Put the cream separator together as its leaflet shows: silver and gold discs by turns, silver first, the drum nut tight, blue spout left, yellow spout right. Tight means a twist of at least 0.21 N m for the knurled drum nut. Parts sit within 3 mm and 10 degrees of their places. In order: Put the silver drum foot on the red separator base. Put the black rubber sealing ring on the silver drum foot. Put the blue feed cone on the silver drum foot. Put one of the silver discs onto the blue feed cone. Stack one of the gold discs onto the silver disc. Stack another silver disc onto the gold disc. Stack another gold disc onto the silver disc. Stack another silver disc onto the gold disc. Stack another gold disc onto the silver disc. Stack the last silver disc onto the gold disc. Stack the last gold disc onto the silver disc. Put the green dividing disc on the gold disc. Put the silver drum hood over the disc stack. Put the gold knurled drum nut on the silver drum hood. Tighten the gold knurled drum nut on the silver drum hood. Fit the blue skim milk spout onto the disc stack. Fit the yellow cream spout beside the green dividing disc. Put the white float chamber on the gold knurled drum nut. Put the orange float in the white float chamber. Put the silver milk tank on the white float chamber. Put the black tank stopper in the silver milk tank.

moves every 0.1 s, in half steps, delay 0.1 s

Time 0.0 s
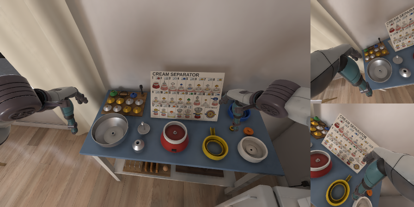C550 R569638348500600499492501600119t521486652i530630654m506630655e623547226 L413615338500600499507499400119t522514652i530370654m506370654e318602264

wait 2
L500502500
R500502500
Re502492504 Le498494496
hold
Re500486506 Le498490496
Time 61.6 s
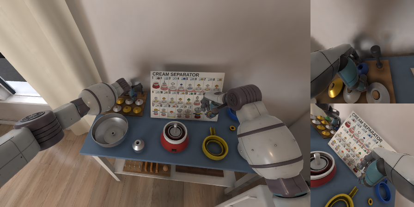C550 R553656365500600500476500597027t521535653i534582654m509581654e583633234 L444701441516599507532501405031t523477635i524407637m509445593e388610319

L500506500t501495499i501505499
hold
Lt500499500i500501499
Li500503498m500500499
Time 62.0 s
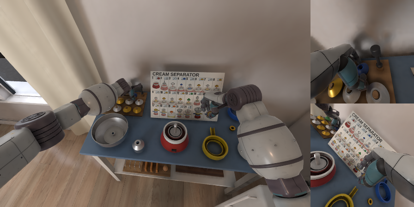C550 R553656365500600500476500597027t521535653i534582654m509581654e583633234 L444702441516599507532501405027t524475634i525410636m509445593e388610319

Lt500498500i500504498m500500496
hold
Lt500496499i501506499m500500496
Lm500500496
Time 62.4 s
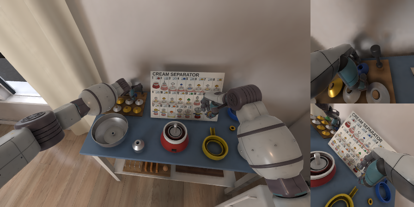C550 R553656365500600500476500597027t521535653i534582654m509581654e583633234 L444702441516599506532501405027t524475634i525410635m509445589e388610319

Lm500500496
hold
Lm500500496
L500500500
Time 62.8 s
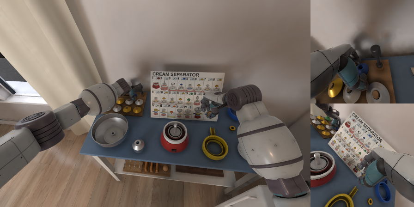C550 R553656365500600500476500597027t521535653i534582654m509581654e583633234 L444702441516599507532501405027t524475634i525410635m509445585e388610319

L500486500m500500496
L500468500
L502448494t500496498m500499497
L509442481
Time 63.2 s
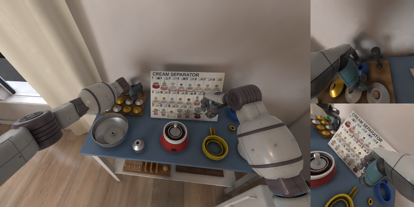C550 R553656365500600500476500597027t521535653i534582654m509581654e583633234 L444698441516599507532501405027t524475634i525410636m509445581e385609319

L519452453500506500500e435492499
L531466428500510500500e427500492
L535476411498512499500e432508486
L542478404497512500500e444508485
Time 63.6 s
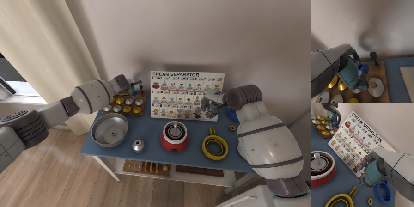C550 R553656365500600500475500597027t521535653i534582654m509581654e583633234 L449687430516598508528503404027t525475634i525410636m509444579e368608317

L546478402497512500500e455506487
L549480405497512500500e467508490
L549478407497512500500e475506492
L555476407497512500500e484504494
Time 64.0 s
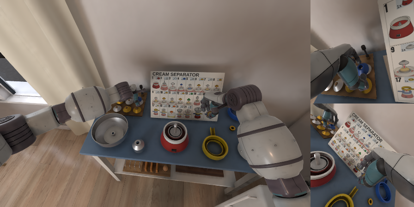C550 R553656365500600500475500597027t521535653i534582654m509581654e583633234 L459682410516598506520503402027t525475634i525410636m509444579e360610315

L556476408497512500500e493504496
L559476411497512500500e501504498
L561474412497512500500e510502501
L563472412497510500500e517502502
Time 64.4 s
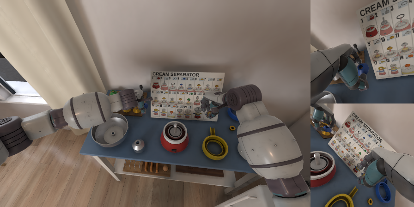C550 R553656365500600500475500597027t521535653i534582654m509581654e583633234 L469677393517598505513503401027t525475634i525410636m509444579e359611314

L565472413497510500500e523504504
L565474413497510500500e529504504
L565474416497510500500e534504506
L570468420497510500500e542500507
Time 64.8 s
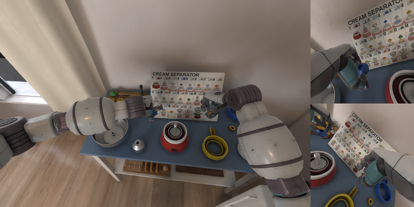C550 R553656365500600500476500597027t521535653i534582654m509581654e583633234 L482671375517599503505502400027t525475634i525410636m509444579e363612314

L574470424497512500500e549500508
L578466432499514502500e555496510
L578468441499514502500e560494513
L575474451499512502500e560494510
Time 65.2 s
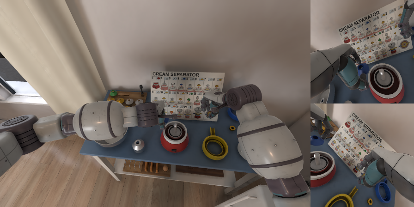C550 R553656365500600500476500597027t521535653i534582654m509581654e583633234 L498663359517599501497502400027t525475634i525410636m509444579e373611316

L556490466e547500504
L533506481498504499500e528504498
L514512491
hold
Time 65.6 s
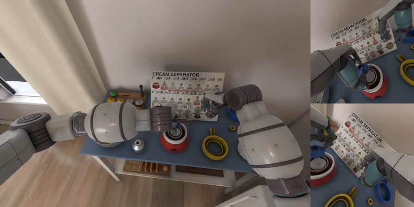C550 R553656365500600500476500597027t521535653i534582654m509581654e583633234 L511662351516599499491501400027t525475634i525410636m509444579e383611318

hold
hold
hold
hold
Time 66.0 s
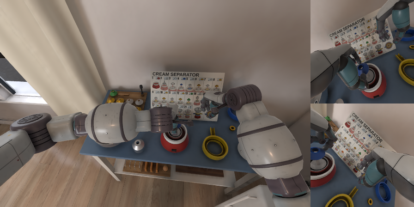C550 R553656365500600500475500597027t521535653i534582654m509581654e583633234 L511662351517599499491501400027t525475634i525410636m509444579e383612317

hold
L500502503502500501500
L500506506504500501500
L502516504
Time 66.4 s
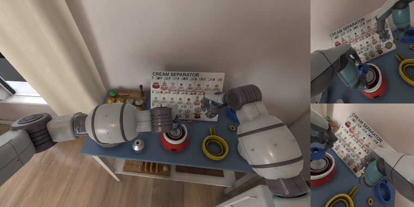C550 R553656365500600500476500597027t521535653i534582654m509581654e583633234 L511662351516599501491502400027t525475634i525410636m509444579e383612317

L500530500
L500540500
L499546502e502516491
L499550502e502516491
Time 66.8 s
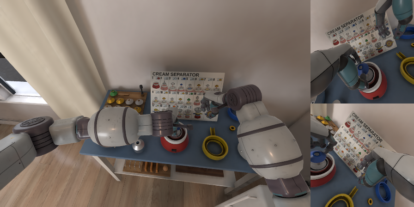C550 R553656365500600500476500597027t521535653i534582654m509581654e583633234 L511670352516599501491502400027t525475634i525410636m509444579e384615316

L500548500e501518490
L500544500t498497498
L500534500
L500520500
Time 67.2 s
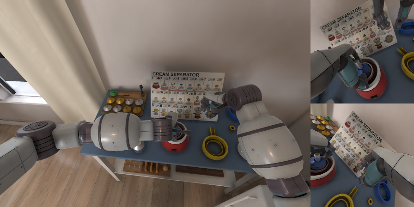C550 R553656365500600500476500597027t521535653i534582654m509581654e583633234 L511679351516599501490502400027t524474634i525410636m509444579e384619313

hold
hold
hold
Lt500498499i501503499
Lt500500501i500501500
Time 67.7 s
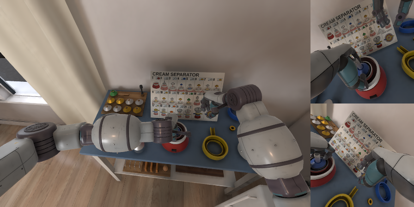C550 R553656365500600500476500597027t521535653i534582654m509581654e583633234 L511680351517599501491503400027t524474634i525410636m509444579e384619313

Lt500501500i500499500
hold
Lt500502500i500498500
Li500498500
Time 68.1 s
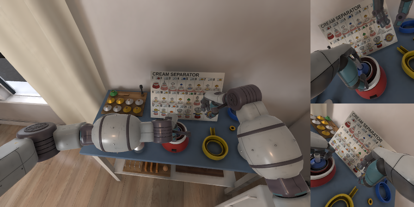C550 R553656365500600500476500597027t521535653i534582654m509581654e583633234 L511680351517599501491502400029t524476634i525409636m509444579e384619313

Lt500503503i499497502m500501502
Lt500502502m500501507
Lt499501501m500500507
Lm500500507
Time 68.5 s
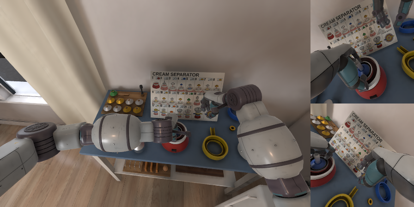C550 R553656365500600500476500597027t521535653i534582654m509581654e583633234 L511680351517599501491502400032t524478635i524406638m509445585e384619313

Lt499501501
Lt500501501
hold
L500498500
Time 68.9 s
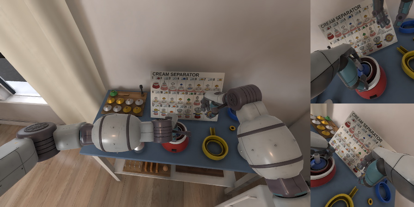C550 R553656365500600500476500597027t521535653i534582654m509581654e583633234 L511680351517599501491502400032t523477636i524406638m509445588e384619313

L500488500
L500474500t501501500
L499460502m500500501e499480513
L499460502m500500503e499478513
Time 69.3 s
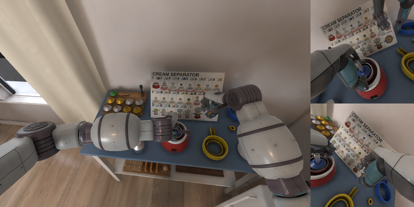C550 R553656365500600500476500597027t521535653i534582654m509581654e583633234 L511675352517599501491503400033t524478636i524406638m509445589e384617314

L500468500m500500503e501482508
L501482498t500499500m500500503
L500492500
hold
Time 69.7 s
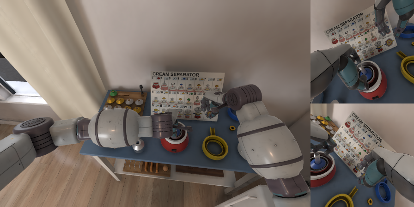C550 R553656365500600500476500597027t521535653i534582654m509581654e583633234 L511670351517599501491503400032t524478636i524406638m509445592e383615316

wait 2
Lt500501501i500499502m500500501
Lt500507508i501491510m499499514
Lt501518515i502478515m498486539
Lt498529514i507471512m499450555
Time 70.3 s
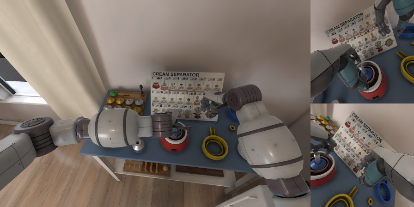C550 R553656365500600500476500597027t521535653i534582654m509581654e583633234 L511670352517599501491503400036t524480639i524402642m508446597e383615316

Lt500527507i507481506m501435544
Lt498517500i507493501m502449518
Lt498507499i504496499m502473501
Li502496499m501486500
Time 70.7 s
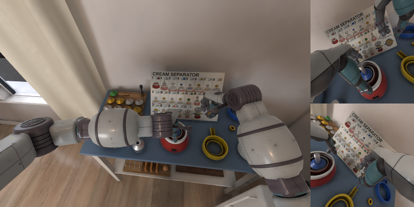C550 R553656365500600500476500597027t521535653i534582654m509581654e583633234 L511670352517599501491503400112t523511652i532374655m508384655e383615316

Lm500492500
hold
Lm500499500
L493496502499502502500t500497501i500505501m500504500
